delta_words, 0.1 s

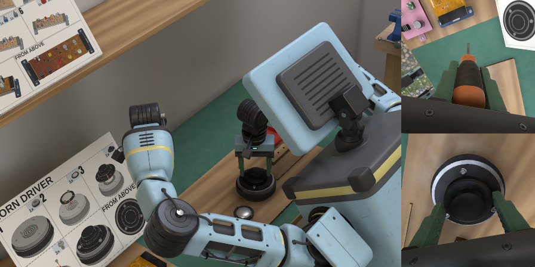R 66 1279 1503, 0 100 0, -100 0 8, 66. L -196 1112 1275, 1 100 -1, -29 2 96, 29. Base. Camera 1360, -4 60 80, 100 7 0

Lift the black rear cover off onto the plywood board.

R right 0 close 40 L right 0 close 29 B500500500
